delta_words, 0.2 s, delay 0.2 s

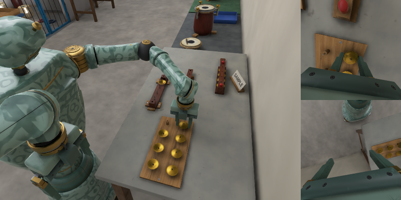R -224 441 235, 0 100 0, 38 0 93, 110. L 101 680 572, 0 100 1, 95 1 -32, 43. Base. Camera 713, -5 68 74, 100 7 0

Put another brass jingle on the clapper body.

R right 0 L left 6 up 44 away 24 tipaway 0 close 10 B500500500
